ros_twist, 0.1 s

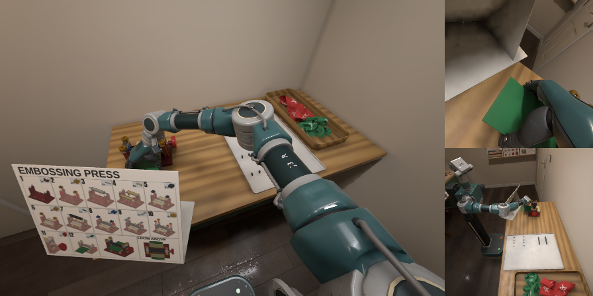R 578 146 854, -2 -7 -100, 1 100 -7, 95, tips 21 5 127, 21 118 118, 4 113 123, -13 114 118, -28 107 100. Base. Head -17 47. Camera 131 -24 1393, 64 -20 -74, -29 -96 0

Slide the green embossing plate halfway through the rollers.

twist: {linear: {x: 0.000, y: 0.000, z: 0.000}, angular: {x: 0.00, y: 0.00, z: 0.00}}
gripper: {position: 0.080}
thumb: {thumb_x: 0.000, thumb_y: 0.000, thumb_z: 0.000}
index: {index_x: 0.000, index_y: 0.000, index_z: 0.000}
middle: {middle_x: 0.000, middle_y: 0.000, middle_z: 0.000}
ring: {ring_x: 0.000, ring_y: 0.000, ring_z: 0.000}
little: {little_x: 0.000, little_y: 0.000, little_z: 0.000}
cmd_vel: {linear: {x: 0.000, y: 0.000}, angular: {z: 0.00}}
head: {pan: 0.00, tilt: 0.00}
